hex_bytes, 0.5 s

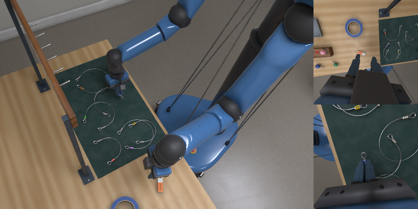R -45 1141 699, 8 99 -13, -85 0 -52, 7. L 92 926 268, -15 99 2, -23 -5 97, 34. Base. Camera 1192, 10 87 49, 99 -12 0

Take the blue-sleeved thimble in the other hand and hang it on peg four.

8A980F39B83FC7E7C8FEA814A886CC629BB6A19A26800800800
